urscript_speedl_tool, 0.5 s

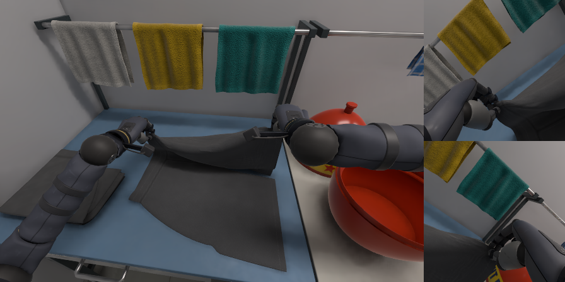R 184 329 414, 7 87 49, 12 -50 86, 0, tips 15 44 123, 19 59 126, 4 58 126, -12 51 122, -28 52 109. L -217 414 479, 7 87 49, -12 50 -86, 0, tips 16 -46 121, 22 -60 126, 3 -57 125, -12 -52 122, -28 -54 109. Base. Head 0 42. Camera 1326, 0 67 74, 100 0 0

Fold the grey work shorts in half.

speedl(in_tool([0.031, 0.058, 0.032, -0.01, 0.02, -0.03]), a=5) # right
rq_move(255) # right
set_thumb([0.000, 0.000, 0.000]) # right
set_index([0.000, 0.000, 0.000]) # right
set_middle([0.000, 0.000, 0.000]) # right
set_ring([0.000, 0.000, 0.000]) # right
set_little([0.000, 0.000, 0.000]) # right
speedl(in_tool([-0.032, -0.043, 0.026, 0.00, -0.03, -0.05]), a=5) # left
rq_move(255) # left
set_thumb([0.000, 0.000, 0.000]) # left
set_index([0.000, 0.000, 0.000]) # left
set_middle([0.000, 0.000, 0.000]) # left
set_ring([0.000, 0.000, 0.000]) # left
set_little([0.000, 0.000, 0.000]) # left
set_base([-0.060, 0.001, -0.045])
set_head([0.00, 0.00])
